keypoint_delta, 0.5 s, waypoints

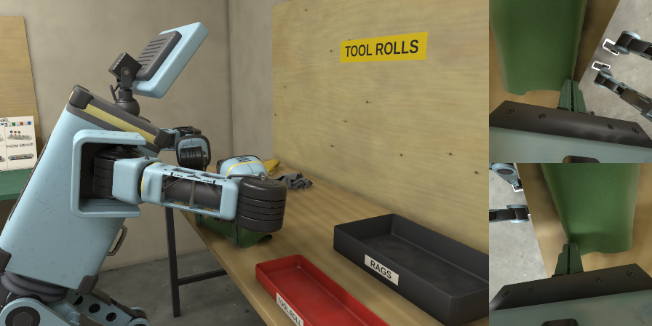R -36 481 1037, 3 100 4, 85 -4 52, 2. L -160 482 1214, 6 100 3, -86 7 -51, 2. Base. Camera 501, -1 24 97, 100 2 0

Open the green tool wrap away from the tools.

R501501502486500490513499506 L501501501485500490513499507 B500500500
